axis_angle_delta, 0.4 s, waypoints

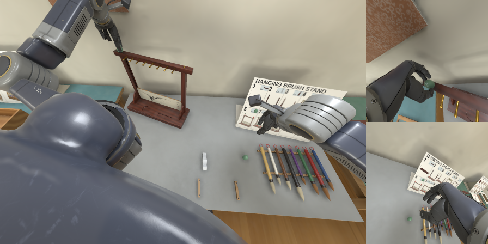R 443 -78 281, -1 0 -100, 100 0 -1, 28, tips 15 25 125, 24 68 126, 6 68 126, -10 40 66, -22 39 60. L 439 642 372, -1 0 -100, -56 -83 0, 28, tips 15 -25 124, 24 -69 125, 7 -69 125, -10 -40 64, -22 -40 57. Base. Head 34 57. Camera 91 40 674, 45 30 -84, 55 -83 0

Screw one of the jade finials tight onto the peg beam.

right position: 0.0 0.0 0.0; rotation: 0.97 -0.03 0.25 0.1; thumb: 0.0 0.0 0.0; index: 0.0 0.0 0.0; middle: 0.0 0.0 0.0; ring: 0.0 0.0 0.0; little: 0.0 0.0 0.0
left position: 0.1 -0.1 0.1; rotation: 0.00 -0.01 1.00 30.4; gripper: 2.0; thumb: 0.0 -0.4 0.0; index: 0.0 0.5 0.0; middle: 0.0 0.4 0.0; ring: 0.0 0.0 0.1; little: 0.1 0.1 0.2
base: 0.0 0.0 0.0
